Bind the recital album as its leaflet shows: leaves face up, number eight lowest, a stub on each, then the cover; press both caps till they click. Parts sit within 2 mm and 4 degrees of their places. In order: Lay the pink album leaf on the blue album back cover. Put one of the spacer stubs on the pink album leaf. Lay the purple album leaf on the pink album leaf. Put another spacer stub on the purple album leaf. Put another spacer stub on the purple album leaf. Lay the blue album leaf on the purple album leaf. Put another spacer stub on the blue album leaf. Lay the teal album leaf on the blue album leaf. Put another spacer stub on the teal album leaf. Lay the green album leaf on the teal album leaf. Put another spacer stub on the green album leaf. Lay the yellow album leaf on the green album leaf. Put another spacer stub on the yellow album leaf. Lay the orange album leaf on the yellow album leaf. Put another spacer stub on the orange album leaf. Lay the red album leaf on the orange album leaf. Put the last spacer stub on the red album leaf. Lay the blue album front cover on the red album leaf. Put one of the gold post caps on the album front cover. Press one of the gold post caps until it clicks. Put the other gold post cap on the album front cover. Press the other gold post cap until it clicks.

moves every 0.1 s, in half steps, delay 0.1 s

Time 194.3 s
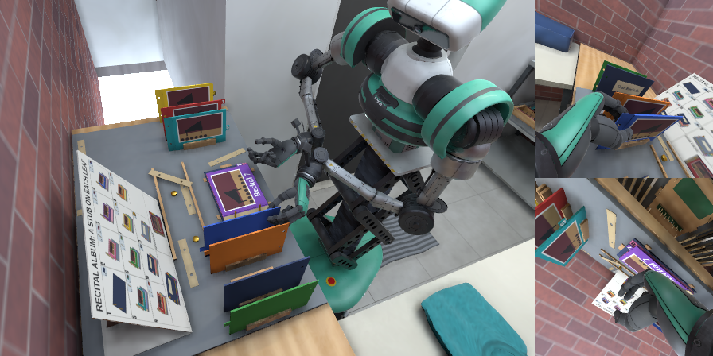C548 R508678443420450468453587482026t515526624i523567625m506567625r490540566l478539560e555660541 L521683381416542467463499593010t515465624i524440625m506441625r490460566l479461560e627681389

Lt500495500i500505500m500505500
Lt500495500i500505500m500506500
Lt500500499i500505500m500500499
Lt501489496i499504498m500505497r500500499l500500499
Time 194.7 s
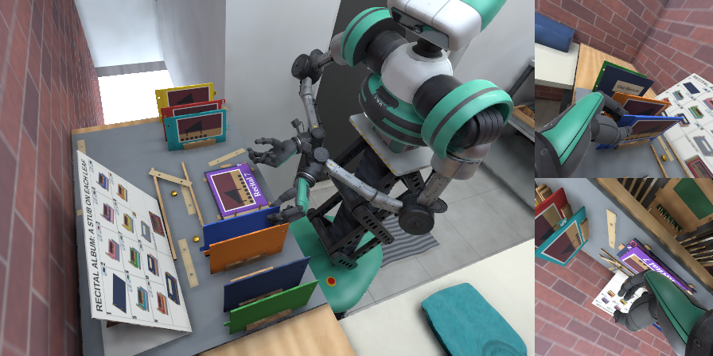C548 R508678443420450468453587482026t515526624i523567625m506567625r490540566l478539560e555660541 L521683381416542467463499593001t515462625i524445626m506445626r490460566l479461560e627681389

Lt502479491i498507496m499509494r500500497l500500497
Lt503472488i497510495m499512494
Li497511495m499512494r500500497l501500497
Lt503475489r500500497
